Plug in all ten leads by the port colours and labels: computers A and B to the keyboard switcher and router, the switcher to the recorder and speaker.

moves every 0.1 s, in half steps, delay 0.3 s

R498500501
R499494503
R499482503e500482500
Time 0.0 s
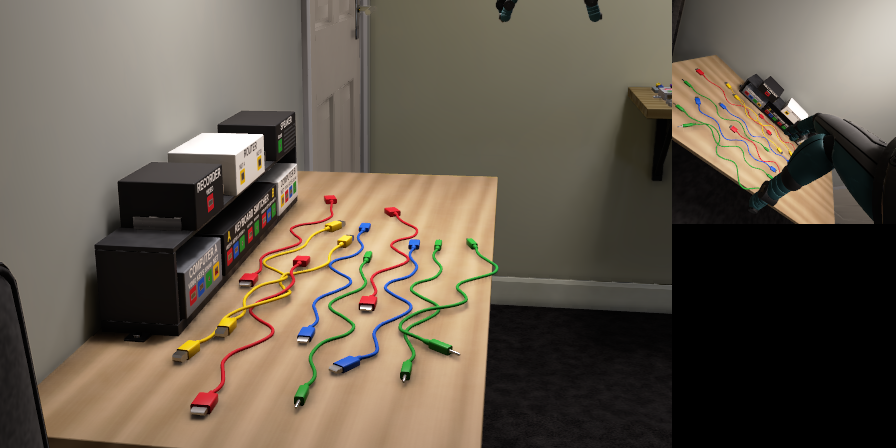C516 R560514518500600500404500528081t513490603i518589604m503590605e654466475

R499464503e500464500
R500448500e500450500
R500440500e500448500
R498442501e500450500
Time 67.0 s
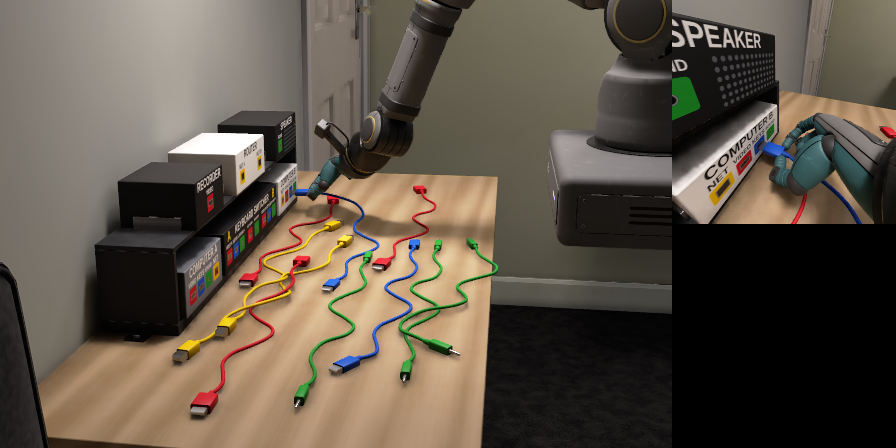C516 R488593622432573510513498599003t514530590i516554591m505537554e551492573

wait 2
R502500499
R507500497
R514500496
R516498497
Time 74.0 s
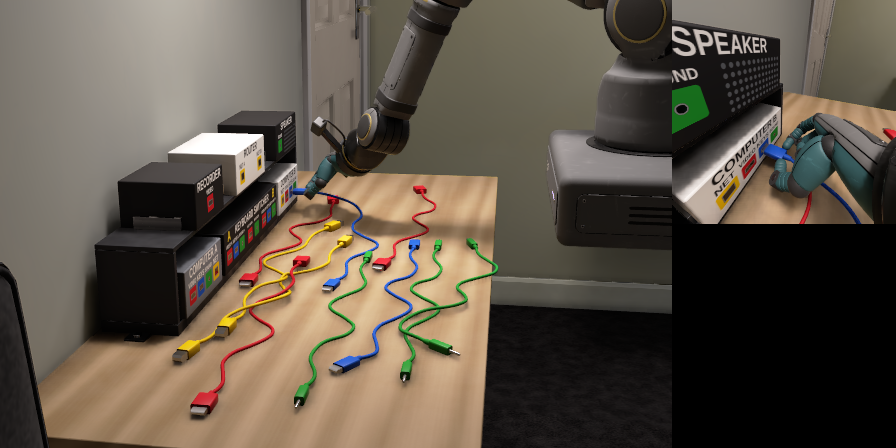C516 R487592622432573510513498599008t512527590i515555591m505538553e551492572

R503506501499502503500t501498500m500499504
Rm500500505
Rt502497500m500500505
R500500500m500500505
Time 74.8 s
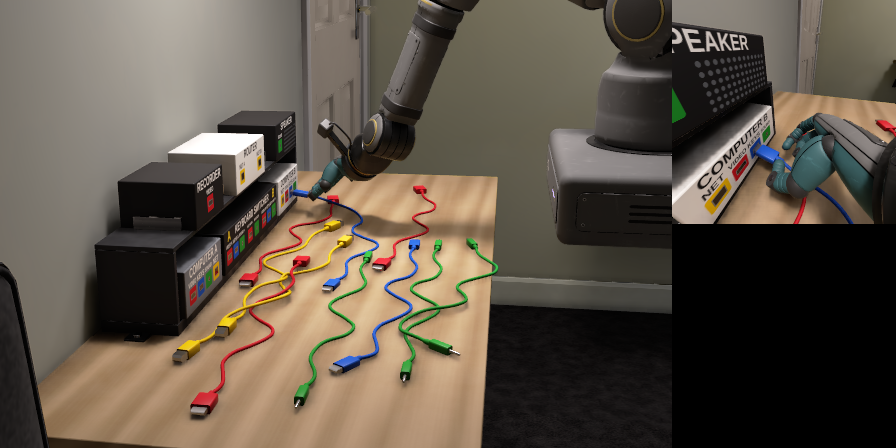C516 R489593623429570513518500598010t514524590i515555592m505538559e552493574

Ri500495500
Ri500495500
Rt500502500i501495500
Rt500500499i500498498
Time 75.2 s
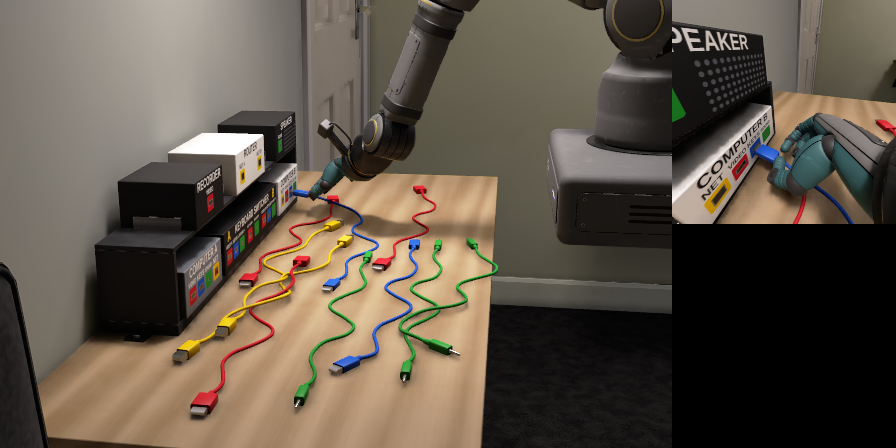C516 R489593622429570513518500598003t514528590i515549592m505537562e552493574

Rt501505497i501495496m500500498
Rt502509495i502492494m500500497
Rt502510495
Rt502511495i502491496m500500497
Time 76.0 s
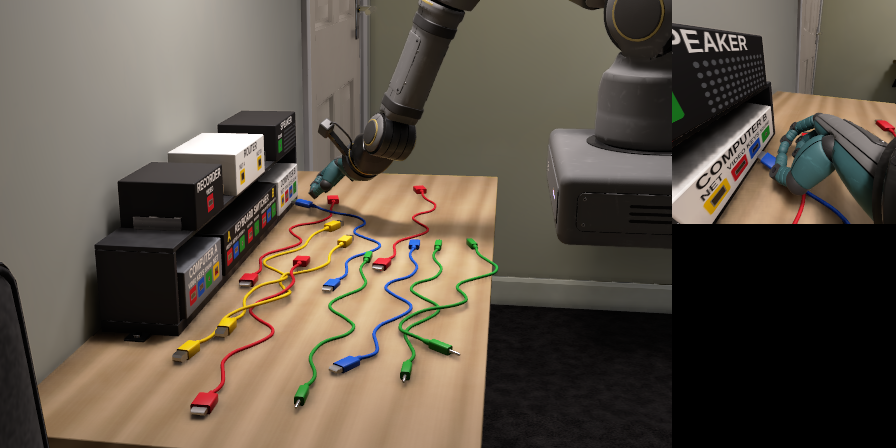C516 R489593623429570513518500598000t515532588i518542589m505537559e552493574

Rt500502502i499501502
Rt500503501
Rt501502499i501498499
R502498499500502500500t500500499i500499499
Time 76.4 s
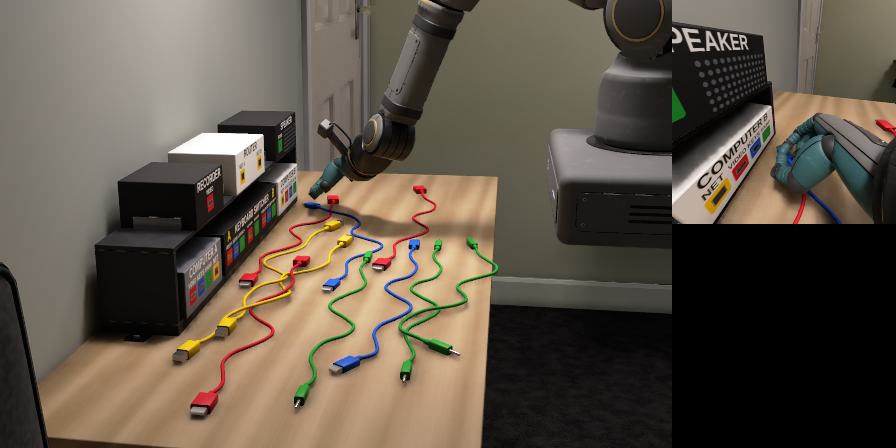C516 R489593622429570513518500598000t514533590i516542591m505536559e552493574

R504496498500506500500t500494501i499506500
R509492496500512500500t500489500i498513500
R515488495500520500500t500487500i498515500
R521484493500526500500
R525480493500534500500t500495500
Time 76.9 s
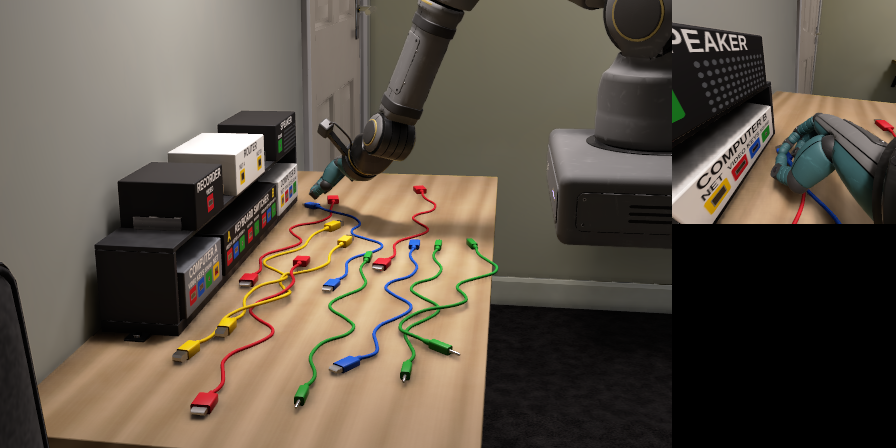C516 R489593622430570514519500598000t514532590i516544591m505537562e552493574

R528478489500536500500
R528478489500540500500
R528480489500536500500
R526482490500534500500
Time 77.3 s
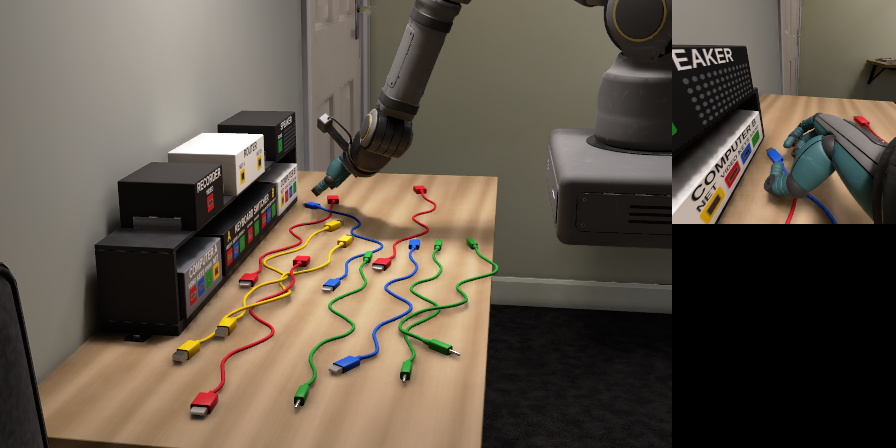C516 R493590622432570524534500594015t514520590i514559591m505537562e550490571

R521484493500528500500
R514488496500520500500
R508492499500512500500
hold
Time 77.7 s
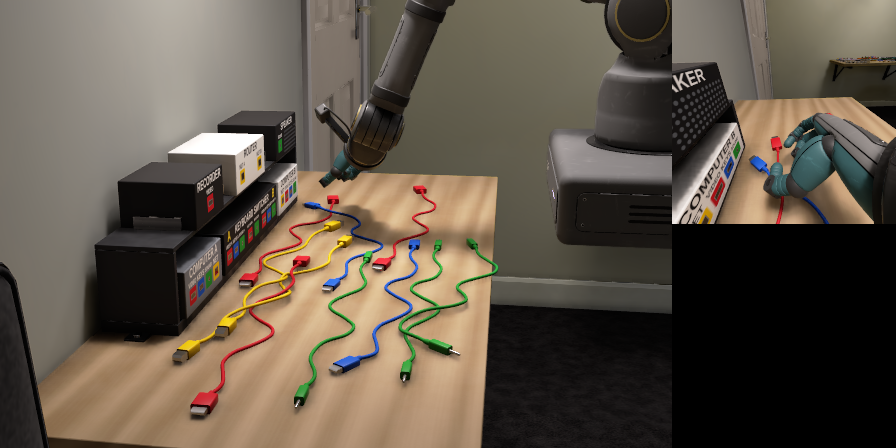C516 R498586620439569539554500584016t514520591i514559591m505537562e549487568

hold
hold
R494506505500502500500
R486514513501504502500
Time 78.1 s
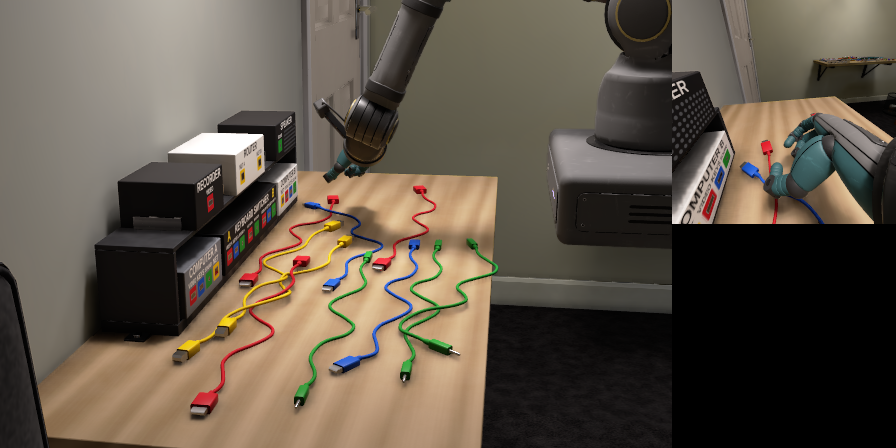C516 R500585620443569545562500578016t514520591i514559591m505537562e549486567

R473526523499508503500
R464538532500512504500
R458546534499514507500
R460550533501512506500
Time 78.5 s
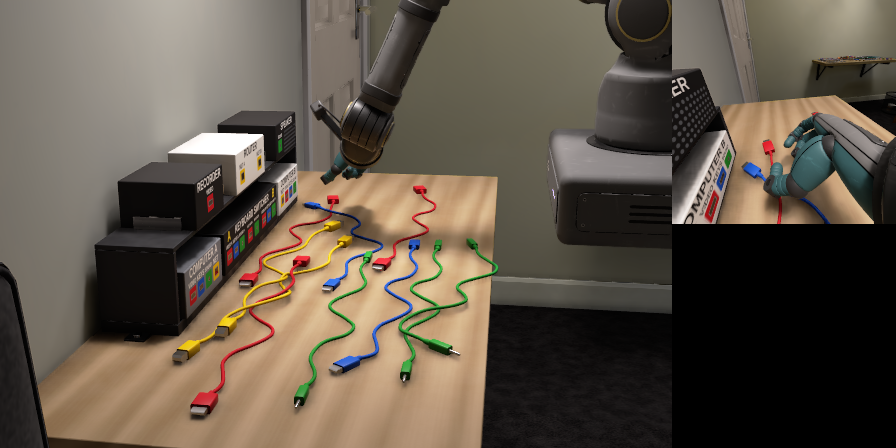C516 R499586621444569546564500577016t514520591i514559591m505537562e548488567

R471546524500508504500
R484542514
R495530504
R498520501
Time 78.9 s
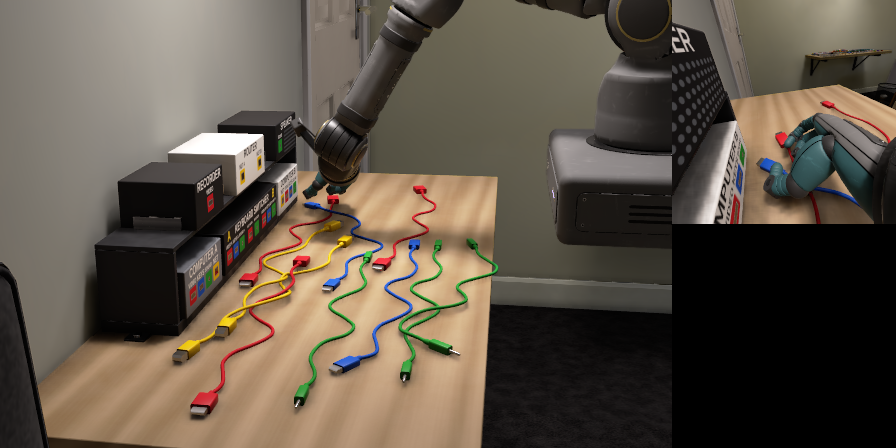C516 R492595627445567550570503572016t514520591i514559591m505537562e544500569

hold
hold
hold
Ri499502501
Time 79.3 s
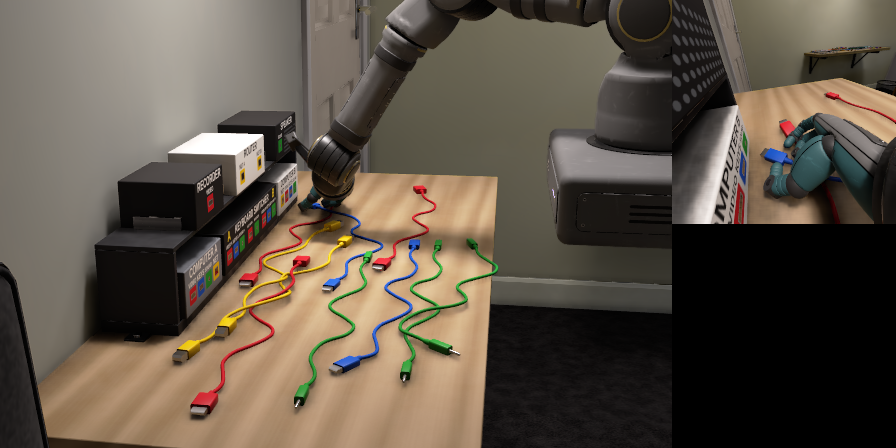C516 R490599628446567551570503571015t514520591i514558591m505537562e543507569

hold
Rt500503500i500499501
Rt500505500i500496501
R503502501i500495500
Rt500504500i500495500
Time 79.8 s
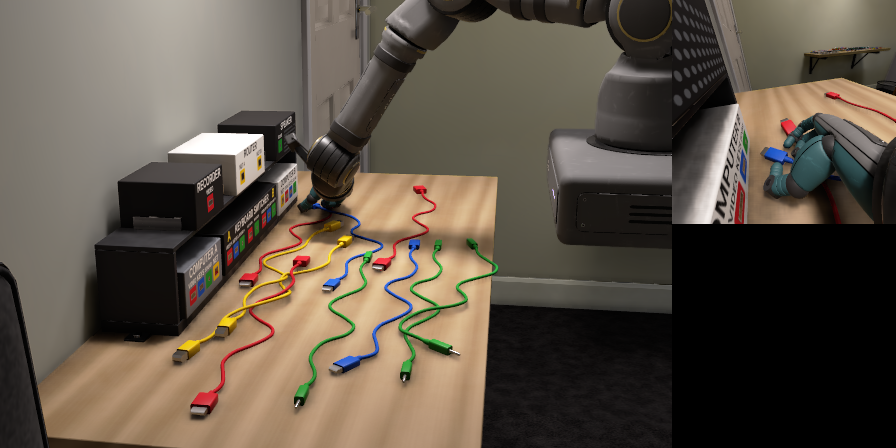C516 R490600628446567551570503571015t514520591i514558591m505537562e543507569

Ri501495500
Ri501495500
Rt500497500i500499500
Rt501503498i501495497
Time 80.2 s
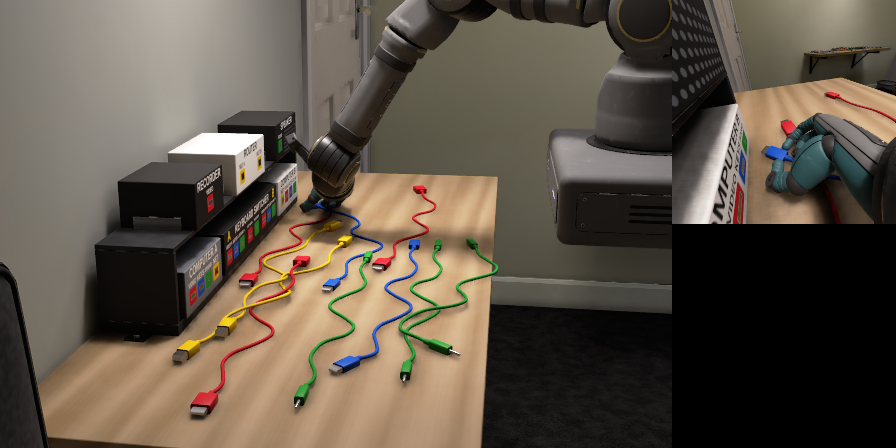C516 R490600628446567551570503571008t514524591i515553592m505537562e543507569

Rt501508496i501492495m500500498
Rt501511495i502490494m500500497
Ri502490495
Rm500500497
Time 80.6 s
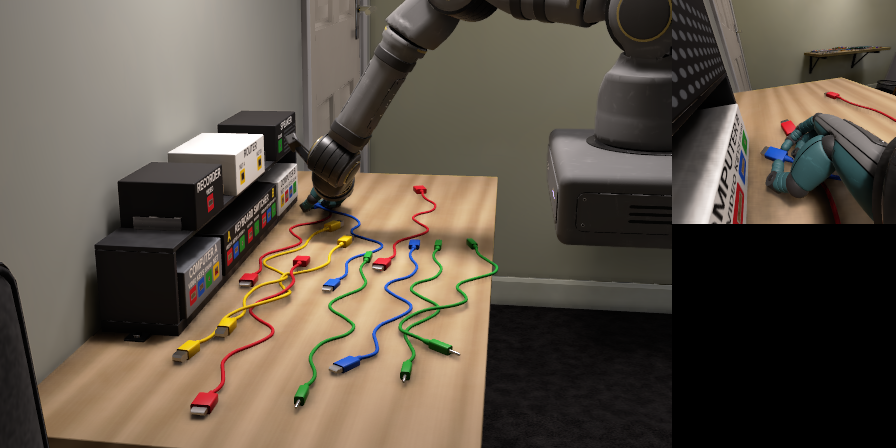C516 R490600628446567551570503571006t514525590i515550591m505536562e543507569

hold
Rt501510496m500500497
hold
hold
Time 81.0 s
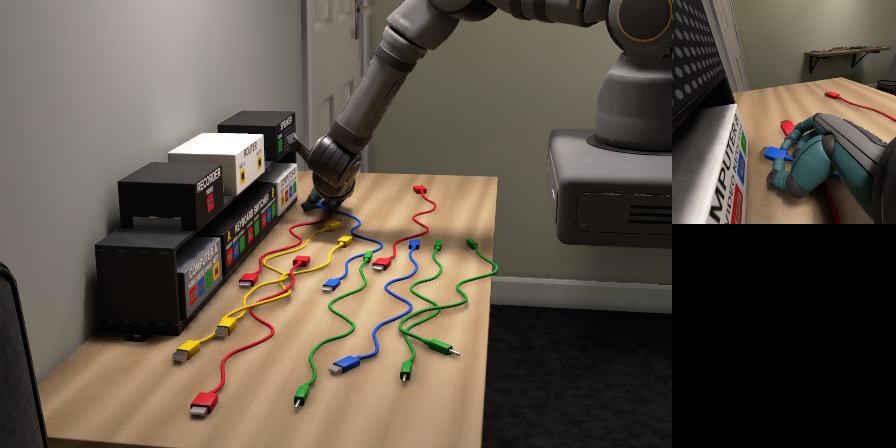C516 R491600628446567550570503571005t515526590i516550592m505537559e543507569

Ri501489495m501500498
hold
R500494500
R500486500t501511495m500500498
R500470500
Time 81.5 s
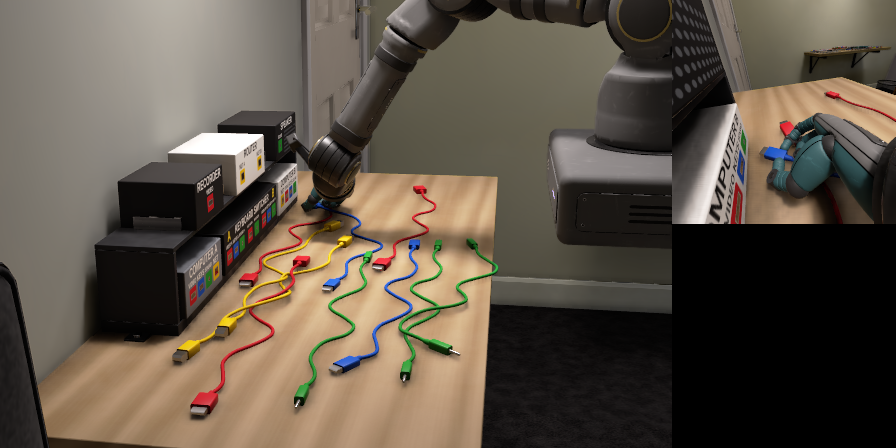C516 R491600628446567550570503571005t515526590i516550592m505537556e543507569

R502454499
R509440496502492499500i502489493m500501498
R521436493502484499500
R530454489504472500500
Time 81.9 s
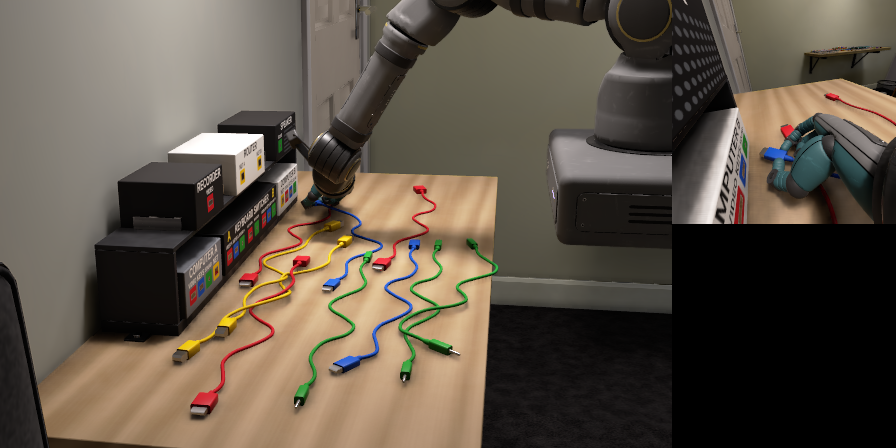C516 R491598628445567550570503571005t514526590i515550593m506537554e543505569

R535476484504464500500
R532496483504460500500e526464510
R527500486504460498500
R522502486504460498500
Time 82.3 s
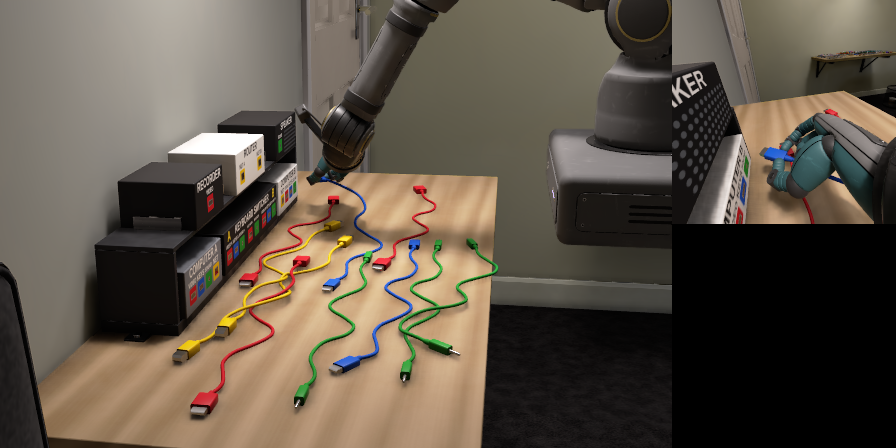C516 R493587627441566546563502577006t514526590i515549592m506538552e547493568

R519500485504460500500
R515504484503458501500
R504508489503460503500
R480516496503470501500
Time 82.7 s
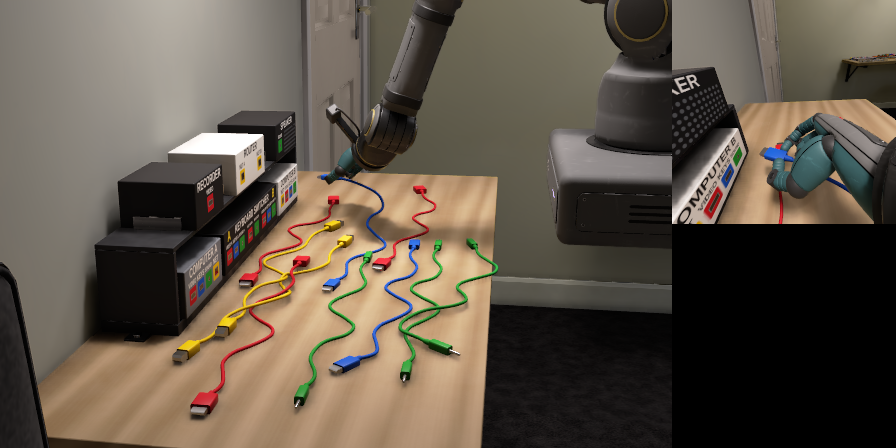C516 R498587624432566532542500591006t514526590i515549592m506538552e551487570

R458522504503482501500
R448522506
R453518508500498500500
R468512506
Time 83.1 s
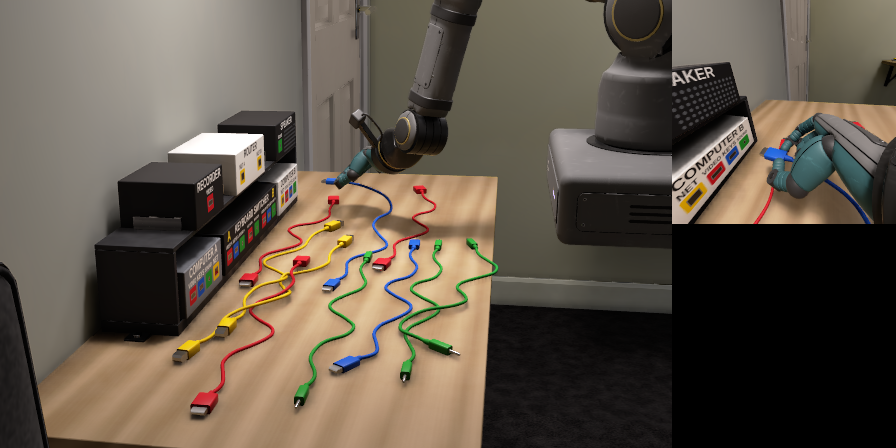C516 R499588621425564516520498598006t514526590i515549592m506538552e555488574

R478508505
hold
hold
R500498500
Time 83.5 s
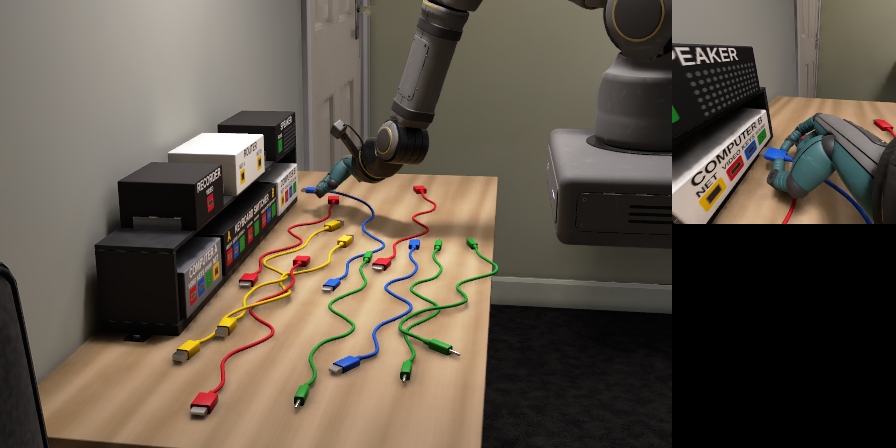C516 R491592622425564514516498599006t514526590i515549592m506538552e551493574

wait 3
R496498500501498502500
R492498501502498504500
R490498502502498504500
R490500502502498504500
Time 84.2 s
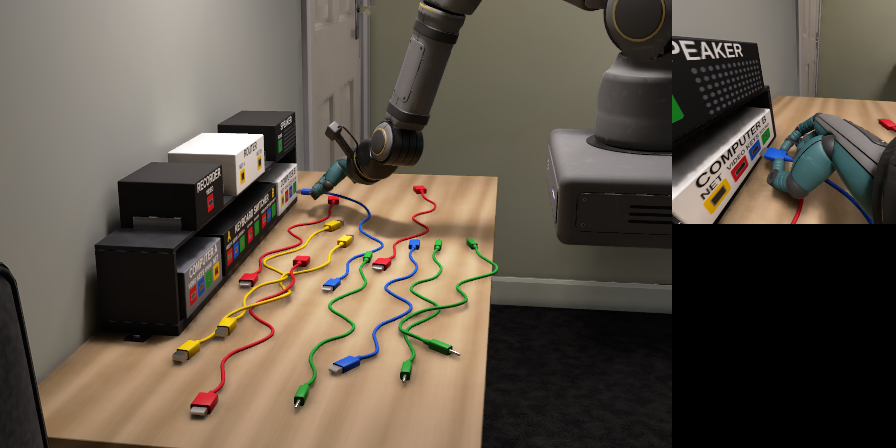C516 R489592622425564514516498599006t514526590i515549592m506538552e551494574

R491500500
R494500501
R496498500
R496500500
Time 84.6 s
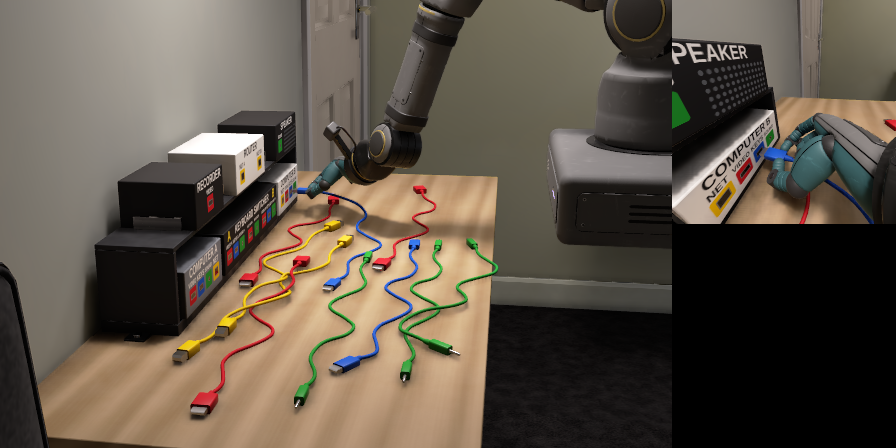C516 R488592623423562514515497599006t514526590i515549592m506538552e551495574

R496500500
R496500500
hold
hold
